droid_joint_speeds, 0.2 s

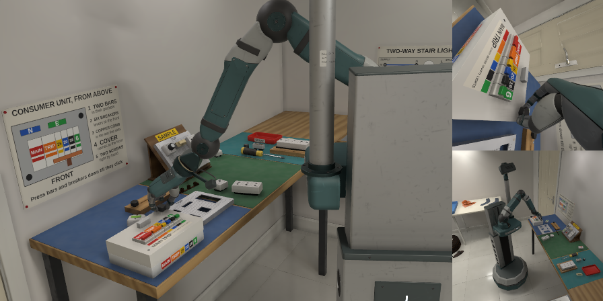R joints -88 45 108 -19 -43, 89 603 80, 42 26 -87, -52 85 0, 7, tips 15 32 124, 15 64 125, 7 44 71. Torso joints 689. Base. Camera -953 240 586, 94 15 -31, 14 -99 -6

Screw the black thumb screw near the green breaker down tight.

[0.07, 0.00, -0.28, 0.63, 1.00, 1.00, 0.000, 0.000, 0.000, 0.000, 0.000, 0.000, 0.000, 0.000, -0.005, 0.000, 0.000, 0.000, 0.00]
